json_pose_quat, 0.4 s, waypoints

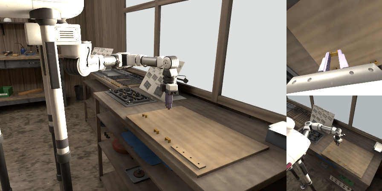R 656 -165 81, 0 0 -100, -26 -97 0, 25. Base. Camera 34 -1001 434, 47 84 -28, 87 -49 1
{"arm": {"position": [0.656, -0.165, 0.081], "rotation": [0.000, -0.992, 0.129, 0.001], "gripper": 0.025}, "base": [0.000, 0.000, 0.000]}

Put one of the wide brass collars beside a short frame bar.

{"arm": {"position": [0.674, -0.018, 0.081], "rotation": [0.001, -0.998, 0.063, 0.003], "gripper": 0.000}}
